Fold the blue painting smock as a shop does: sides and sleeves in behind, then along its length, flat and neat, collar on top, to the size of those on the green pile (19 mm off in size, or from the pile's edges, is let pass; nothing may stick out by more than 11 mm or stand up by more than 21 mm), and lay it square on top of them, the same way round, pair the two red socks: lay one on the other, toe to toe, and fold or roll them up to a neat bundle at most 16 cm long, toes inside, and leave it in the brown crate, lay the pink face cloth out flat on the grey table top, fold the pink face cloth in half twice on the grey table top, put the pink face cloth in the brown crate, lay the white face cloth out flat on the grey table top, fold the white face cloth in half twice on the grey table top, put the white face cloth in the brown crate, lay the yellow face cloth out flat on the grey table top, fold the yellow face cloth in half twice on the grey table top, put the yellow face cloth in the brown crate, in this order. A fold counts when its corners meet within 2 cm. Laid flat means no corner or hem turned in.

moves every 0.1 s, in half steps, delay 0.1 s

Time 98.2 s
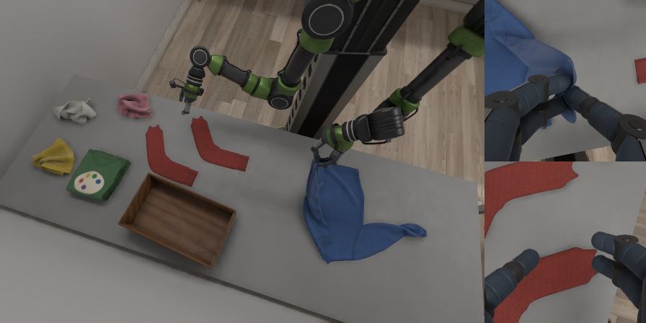C570 R436712390453588497493500600046t500468646i512531647m488531646e540692392 L566682314479594472415496552000t500507645i512496646m488496646e641688364

L514498500 B499497498
hold
L504498503
hold
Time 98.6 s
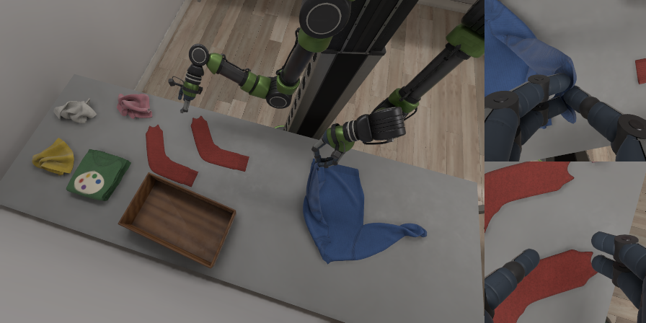C570 R435712391453588497493500600046t500468646i512531647m488531646e539692392 L567682314479594472414496551000t500507645i512496646m488496646e640688364

hold
L487510494500502502500
L470522487499504504500
L458530483501504506500
